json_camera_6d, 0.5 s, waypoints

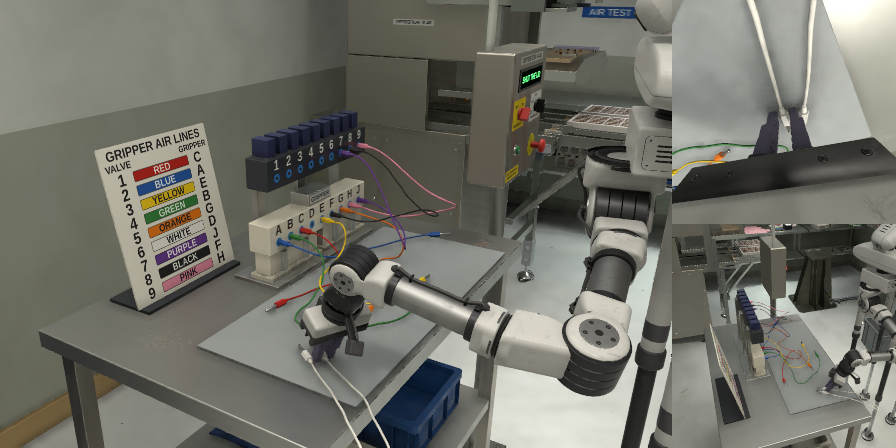R -22 232 1158, -23 71 67, -86 17 -48, 17. Base. Camera 652, 0 -93 -35
{"arm": {"position": [-0.022, 0.232, 1.158], "rotation": [0.460, 0.682, -0.569, -0.857, 0.174, -0.484], "gripper": 0.017}, "base": [0.000, 0.000, 0.000]}

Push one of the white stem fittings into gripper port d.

{"arm": {"position": [-0.022, 0.232, 1.159], "rotation": [0.460, 0.682, -0.568, -0.857, 0.174, -0.485], "gripper": 0.000}, "base": [0.000, 0.000, 0.000]}
